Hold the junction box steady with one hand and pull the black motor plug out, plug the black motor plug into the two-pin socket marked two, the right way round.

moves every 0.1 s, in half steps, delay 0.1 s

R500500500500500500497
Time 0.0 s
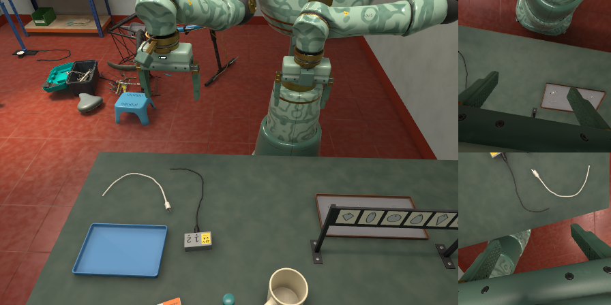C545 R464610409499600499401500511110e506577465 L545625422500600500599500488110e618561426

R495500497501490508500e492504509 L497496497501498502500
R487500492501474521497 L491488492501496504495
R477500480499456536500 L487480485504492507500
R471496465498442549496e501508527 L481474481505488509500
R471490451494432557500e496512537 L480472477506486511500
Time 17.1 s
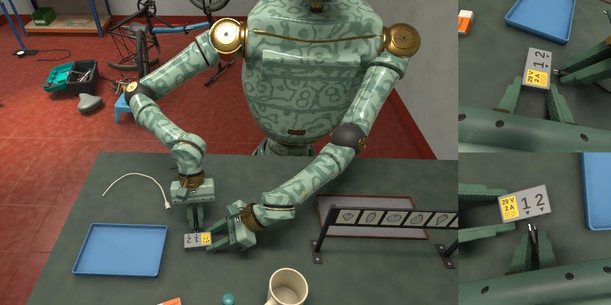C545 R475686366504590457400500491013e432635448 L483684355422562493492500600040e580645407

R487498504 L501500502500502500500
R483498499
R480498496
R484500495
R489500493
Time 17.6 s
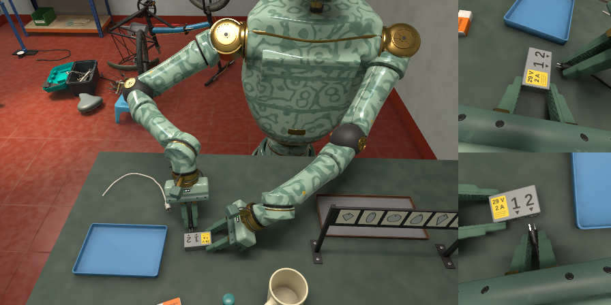C545 R471686366504590458400500491013e430634450 L483684355422562494492500600040e580645407

hold
hold
hold
R501498496501502502500
R501498491
R501498491501502502500
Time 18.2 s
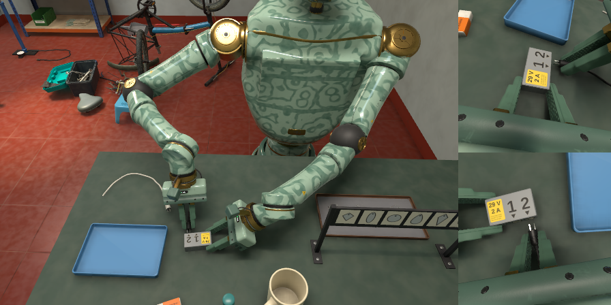C545 R470686365504590458400500491013e430634450 L483684355422562494492500600040e580645407

R499500492 L501500502
R501500491498500501500 L499500504500502500500
R503498491
R501498489 L498500507502504499500
R502498487498498501500 L497500509502506499500
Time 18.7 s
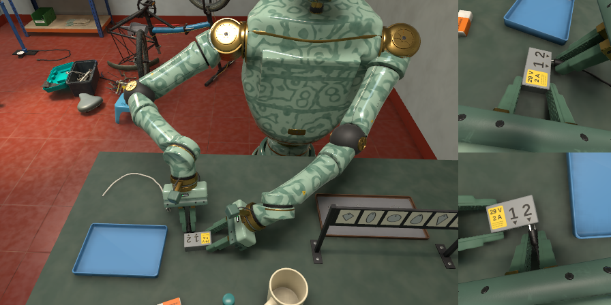C545 R471686363502591458400499492013e432635448 L483684355422562494492500600040e580646407

R502498487 L496500512502508499500
R501498485497498499500 L494500515503510501500
R501498485 L493500517503512501500
R503500484 L494500519
L496500518504510499500
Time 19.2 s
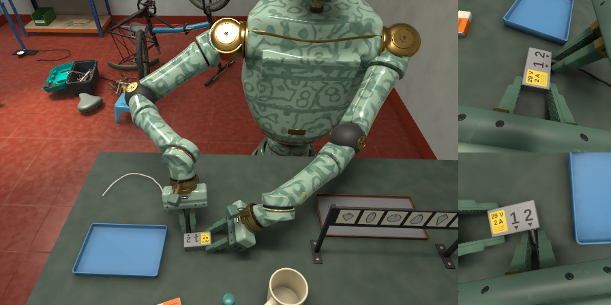C545 R471686361503591458400499491013e432635446 L483684355421562495493500600040e579644407

L496500518
R504498492 L496500514502508499500
R503498495497502499500 L499500509500502500500
R502498499 L500500506500500500500
R501498504500502500500 L501500504500498500500
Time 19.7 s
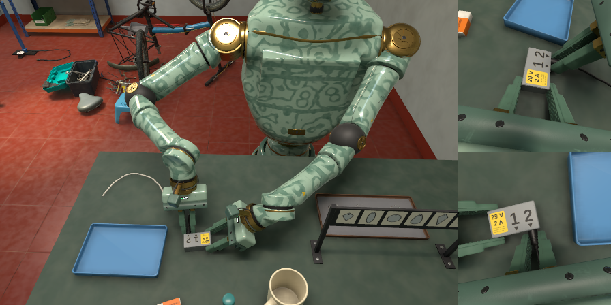C545 R471686361503591458400499491013e432635446 L483684355421562494493500600040e580645407

R500498506 L502500499
L503500497500498500500
R499498504
hold
hold
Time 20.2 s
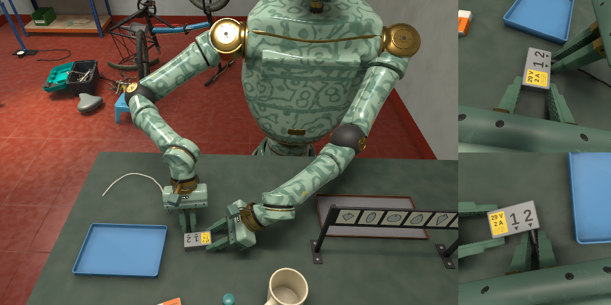C545 R471686361503591458400499492013e432635446 L483684356421561494492500600040e580646407

R501498502 L501500497
R500500500500500500512 L502500499499498498515
hold
L500500500
R501498502 L498498501500500500500
R501494502 L498494501
